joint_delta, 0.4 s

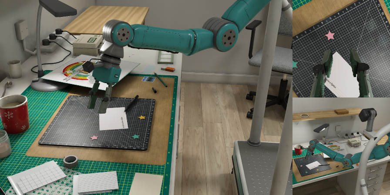R joints -35 47 58 7 -82 151, 970 504 831, 25 32 -91, 89 -45 9, 33. Camera 712 1449 1344, 10 -89 -45, -99 -11 0

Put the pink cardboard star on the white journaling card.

R474505451507564620500
